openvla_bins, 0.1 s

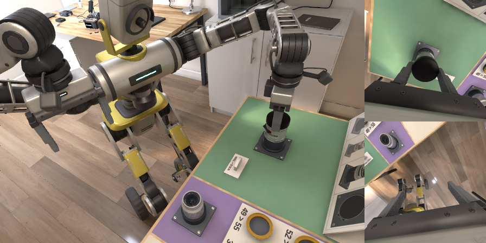R -211 20 498, 12 74 67, -81 46 -37, 110. L 267 -9 659, 12 74 66, -42 64 -64, 62. Base. Camera 1376, -12 -74 -66

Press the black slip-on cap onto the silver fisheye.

128 128 128 128 128 128 255 128 128 128 128 128 128 107 128 128 128
